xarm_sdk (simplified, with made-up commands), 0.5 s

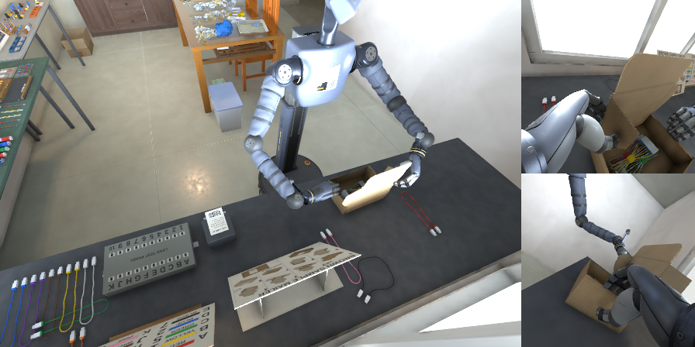R 507 -134 70, 2 68 -73, -1 73 68, 39, tips 16 20 124, 21 73 125, 4 75 126, -13 75 122, -28 76 109. L 596 118 161, -14 -76 -64, -98 18 0, 36, tips 14 -19 124, 21 -70 126, 4 -70 125, -12 -71 122, -27 -71 109. Base. Camera 929 -693 1012, -55 25 -80, 39 92 2
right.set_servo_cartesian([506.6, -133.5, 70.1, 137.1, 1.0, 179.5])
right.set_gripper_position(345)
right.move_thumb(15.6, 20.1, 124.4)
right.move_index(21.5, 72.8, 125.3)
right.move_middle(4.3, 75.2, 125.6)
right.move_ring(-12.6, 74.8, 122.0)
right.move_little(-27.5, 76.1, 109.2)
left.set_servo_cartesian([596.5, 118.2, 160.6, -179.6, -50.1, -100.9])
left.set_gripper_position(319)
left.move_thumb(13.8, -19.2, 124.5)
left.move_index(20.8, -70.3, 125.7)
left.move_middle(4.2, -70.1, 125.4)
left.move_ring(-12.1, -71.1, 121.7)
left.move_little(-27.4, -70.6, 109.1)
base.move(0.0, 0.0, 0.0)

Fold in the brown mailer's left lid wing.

right.set_servo_cartesian([504.6, -134.0, 49.4, 140.0, -0.2, 179.6])
right.set_gripper_position(211)
right.move_thumb(15.4, 20.2, 124.3)
right.move_index(20.7, 65.3, 124.2)
right.move_middle(4.6, 53.7, 120.1)
right.move_ring(-12.6, 74.6, 122.0)
right.move_little(-27.5, 76.0, 109.2)
left.set_servo_cartesian([610.1, 88.8, 154.6, -179.8, -50.2, -100.5])
left.set_gripper_position(159)
left.move_thumb(15.5, -29.9, 123.3)
left.move_index(20.7, -60.9, 124.5)
left.move_middle(4.2, -63.4, 124.8)
left.move_ring(-12.1, -60.4, 121.8)
left.move_little(-27.5, -62.4, 109.1)
base.move(0.2, 0.0, 0.0)
